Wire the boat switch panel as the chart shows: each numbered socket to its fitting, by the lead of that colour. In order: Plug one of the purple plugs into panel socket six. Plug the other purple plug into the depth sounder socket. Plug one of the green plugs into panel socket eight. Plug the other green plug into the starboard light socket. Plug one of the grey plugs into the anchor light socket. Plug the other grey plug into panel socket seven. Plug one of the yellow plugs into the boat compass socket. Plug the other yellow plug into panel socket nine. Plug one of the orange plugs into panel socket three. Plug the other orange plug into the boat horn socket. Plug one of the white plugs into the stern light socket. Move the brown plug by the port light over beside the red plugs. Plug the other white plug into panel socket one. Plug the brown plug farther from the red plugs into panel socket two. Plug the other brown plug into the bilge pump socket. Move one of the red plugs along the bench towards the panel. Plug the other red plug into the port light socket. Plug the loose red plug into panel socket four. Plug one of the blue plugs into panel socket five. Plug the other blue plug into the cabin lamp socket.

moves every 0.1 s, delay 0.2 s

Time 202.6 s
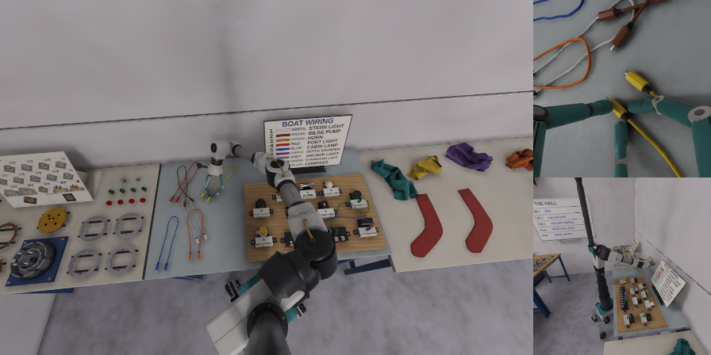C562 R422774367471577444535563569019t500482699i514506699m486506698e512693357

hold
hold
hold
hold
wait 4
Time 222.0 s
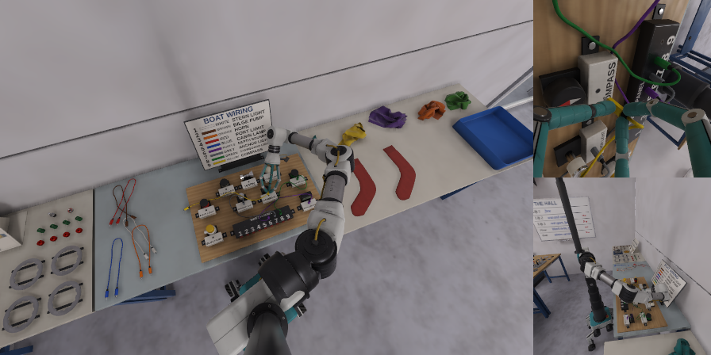C562 R503755366488566426490425435009t500485699i508504699m492504698e569672360

R500507500
R500506499
R500506498
R500505498
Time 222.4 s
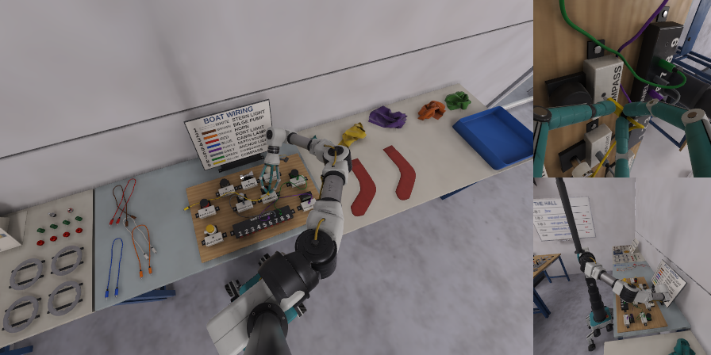C562 R503757367490566426488425435009t500485699i508504699m492504698e567674360

R500505499
hold
R500503499
hold
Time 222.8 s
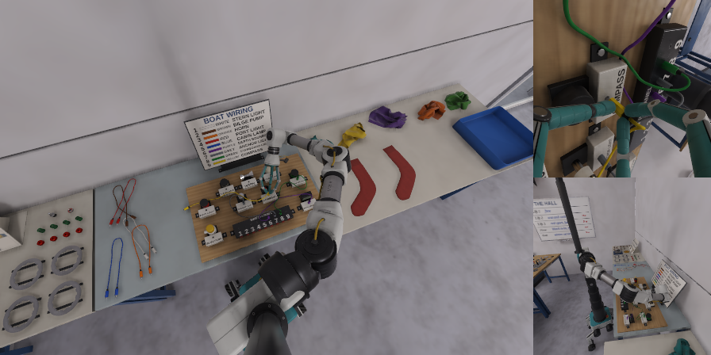C562 R503759367489566426488425435011t500485699i508506699m492506699e567675360

hold
hold
R500503500
R500506501
R500509502
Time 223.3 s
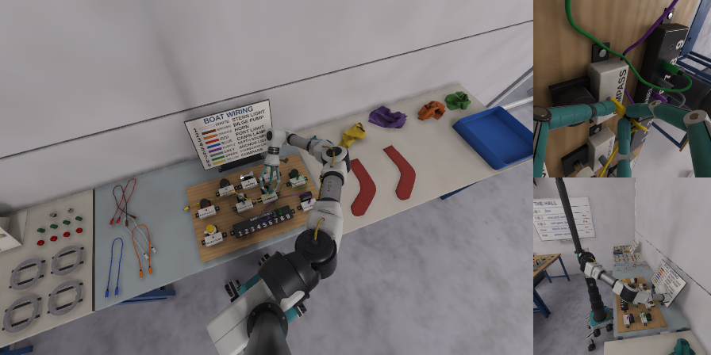C562 R503759367489566425488425435012t500485699i508507699m492507699e566675361

R501511502
R501513502i495492498m505494498
R502514501i495490498
R502513499i496488498m505490498
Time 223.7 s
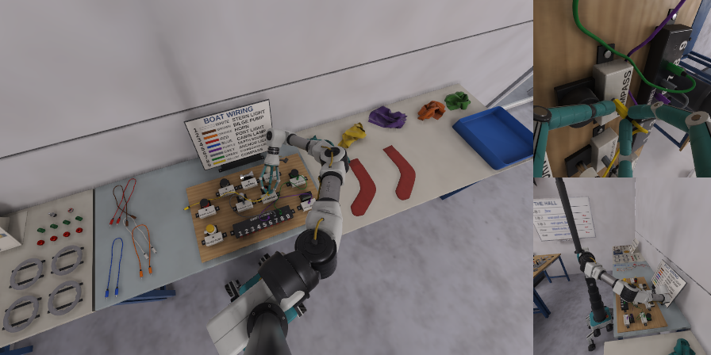C562 R503761369489566425489425435015t500485699i507511699m492510699e565676361

Ri494490498m506492498
R501508498
hold
hold
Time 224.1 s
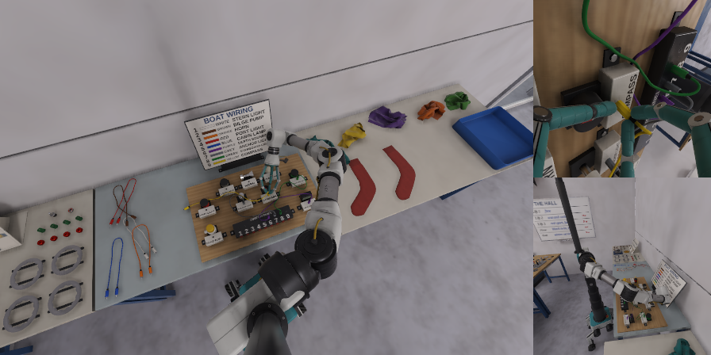C562 R503763370489565425489424436017t500486699i509513699m492512699e563677362

R500499494i495491499m504493499
R500492491t500499500i498497499m501497499
R500491491501500499500i500501500m499500500
Rt500499500i501503500m499503500
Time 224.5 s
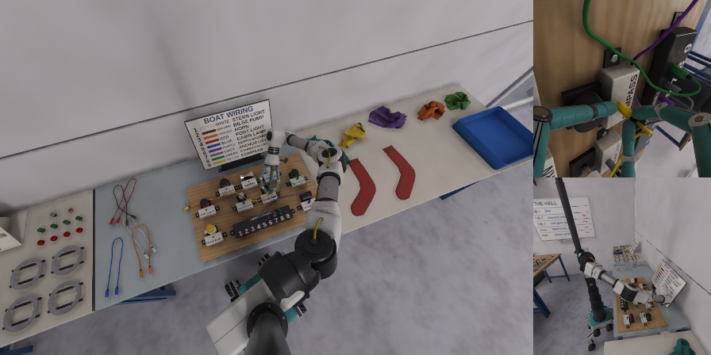C562 R503762370489565425489424436018t500486699i509514700m492513699e563677362

R499496495t500498500i502504500m499504500
Ri503502500m498503500
R499498498t500498500i504499500m495499500
R500498499i504496500m495497500
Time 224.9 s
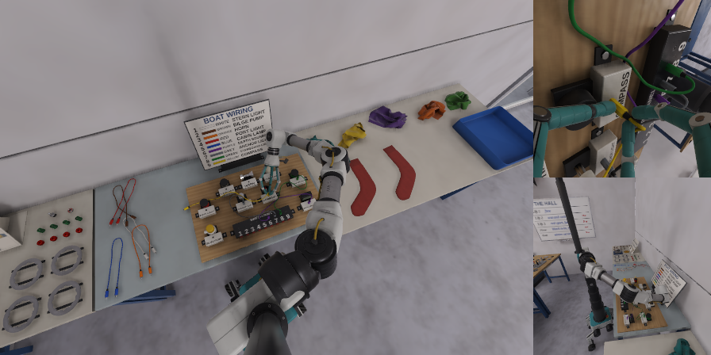C562 R503761367490566425488425435020t500485699i510515700m491514699e566676360

R500495502i504495500m495496501
R501492506t500499501m497497501e495496503
R501488510i501498500
R502486512
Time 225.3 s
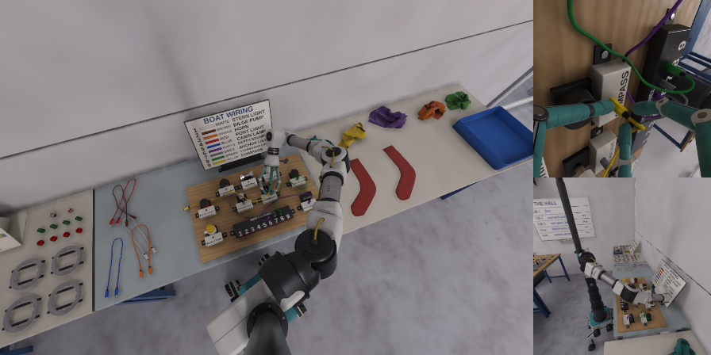C562 R503760367490566425488425435023t500483699i514511700m486511699e566675360

R501489509m500499500
hold
hold
hold
